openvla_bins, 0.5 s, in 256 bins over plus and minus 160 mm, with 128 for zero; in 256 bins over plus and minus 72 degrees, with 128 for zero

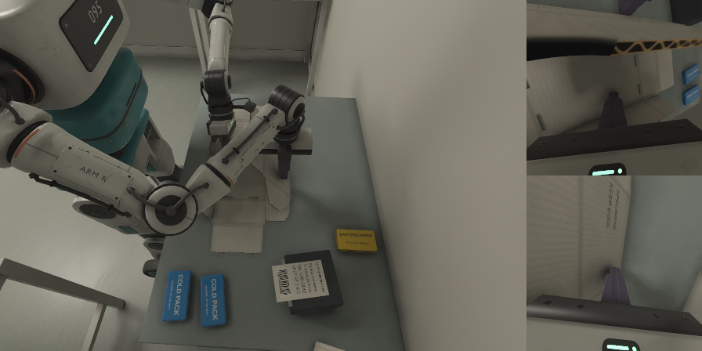R 59 -5 766, 5 55 84, 100 2 -7, 0. L -99 -16 826, 8 87 48, -7 49 -87, 0. Base. Camera 703, 0 -54 -84

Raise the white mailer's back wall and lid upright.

155 139 152 128 128 128 1 128 128 128 128 128 128 0 128 128 128
